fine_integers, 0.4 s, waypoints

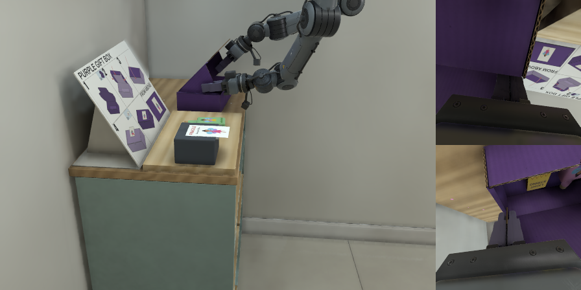R 483 -36 113, 68 15 -72, -18 98 3, 7. L 442 183 98, 96 20 -17, -20 98 1, 6. Base. Camera -179 1496 542, 36 -83 -42, -92 -40 1
48338,-3632,11260,-1981,23692,1242,657,44238,18318,9845,-1717,17385,1546,639,0,0,0

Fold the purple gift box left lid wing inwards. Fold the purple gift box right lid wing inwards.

48353,-3539,11159,-1938,23670,1343,1757,44218,18302,9821,-1722,17392,1545,32,2,10,0
